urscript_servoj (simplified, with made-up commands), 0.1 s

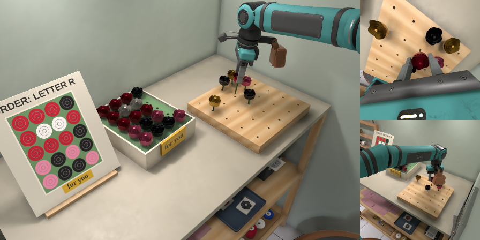R joints 9 4 99 5 74 120, 698 -85 925, 6 7 -100, 76 -65 0, 41. Camera 71 706 1515, 60 -50 -63, -63 -77 1
servoj([0.1606, 0.0674, 1.7319, 0.0826, 1.2954, 2.0906])
rq_move(161)

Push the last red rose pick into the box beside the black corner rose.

servoj([0.1307, 0.0679, 1.6221, 0.0799, 1.4024, 2.1295])
rq_move(170)
